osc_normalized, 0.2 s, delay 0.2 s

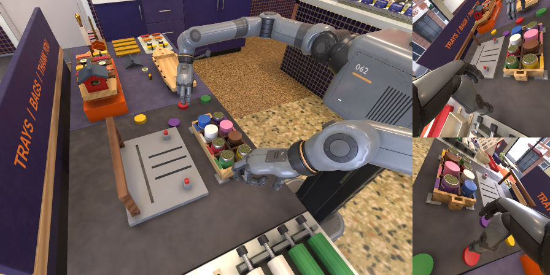R 502 -483 95, 0 0 -100, 55 83 0, 72, tips 17 2 124, 28 91 125, 6 91 124, -13 40 66. L 520 39 191, 0 0 -100, -68 73 0, 68, tips 16 -4 124, 27 -88 125, 6 -89 124, -13 -40 66. Base. Camera 751 222 620, -30 -62 -73, -91 43 1

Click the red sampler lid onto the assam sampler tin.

[0.032, -0.129, -0.109, -0.004, -0.010, -0.047, -0.51, 0.000, 0.000, 0.000, 0.000, 0.000, 0.000, 0.000, 0.000, 0.000, 0.000, 0.000, 0.000, 0.000, 0.000, 0.000, 0.000, 0.000, 0.000, -0.42, 0.000, 0.000, 0.000, 0.000, 0.000, 0.000, 0.000, 0.000, 0.000, 0.000, 0.000, 0.000, 0.000, 0.000, 0.000]
